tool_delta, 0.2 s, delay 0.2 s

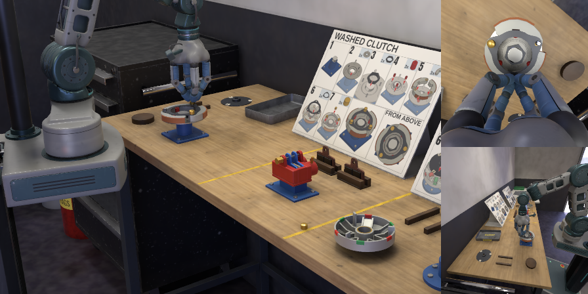R -107 547 1889, 0 100 0, -27 0 96, 4, tips 0 -12 159, 12 0 159, 0 11 160, -11 0 160. Base. Camera 654, -2 35 94, 100 5 0

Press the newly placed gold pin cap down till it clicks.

R500500508500500500496t500506497i492500496m500491495r509500495 B500500500
